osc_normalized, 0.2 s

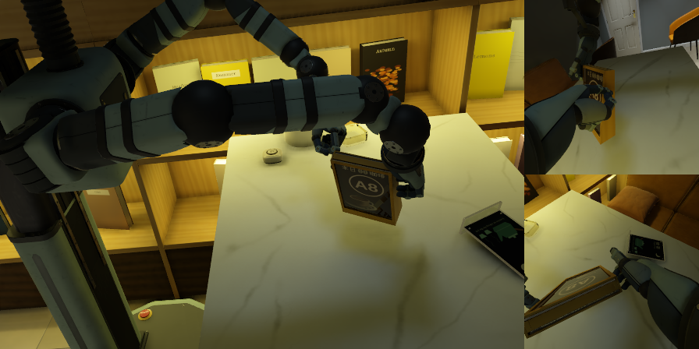R 633 -139 182, -49 50 -72, 87 16 -47, 0, tips 54 80 67, 20 68 88, 4 71 93, -11 66 89. L 526 -23 172, -35 -39 -85, -66 75 -7, 0, tips 28 -66 79, 24 -91 102, 4 -34 54, -9 -31 49. Camera 471 -826 659, -7 84 -54, 99 1 -12

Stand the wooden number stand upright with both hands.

[-0.030, 0.076, 0.111, -0.005, 0.011, 0.010, 1.00, 0.000, 0.000, 0.000, 0.000, 0.000, 0.000, 0.000, 0.000, 0.000, 0.000, 0.000, 0.000, -0.032, 0.073, 0.105, -0.007, 0.003, -0.012, 1.00, 0.000, 0.000, 0.000, 0.000, 0.000, 0.000, 0.000, 0.000, 0.000, 0.000, 0.000, 0.000]
